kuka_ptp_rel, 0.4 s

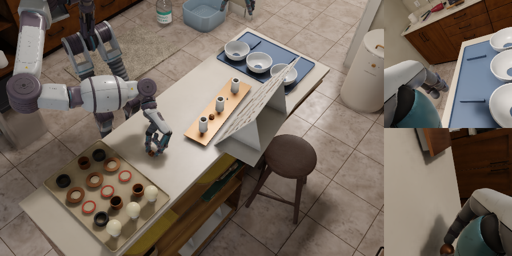R joints 97 37 -99 109 18 -87 44, 752 -147 29, 27 -65 -71, 92 40 -1, 8, tips 21 38 153, 23 77 154, 9 55 79. L joints 116 119 -93 137 56 -76 67, 382 612 194, 0 0 -100, -70 -71 0, 119, tips 22 14 152, 34 -130 153, 9 -130 155. Torso joints 490. Camera 1557 -551 1267, -50 38 -78, 60 80 0

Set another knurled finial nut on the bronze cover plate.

R: PTP_REL {A1 2.70, A2 -0.18, A3 1.34, A4 2.19, A5 3.05, A6 -2.62, A7 -1.16}
R: GRIP(0.0)
L: PTP_REL {A1 0.05, A2 -0.06, A3 0.12, A4 0.02, A5 0.07, A6 -0.11, A7 0.02}
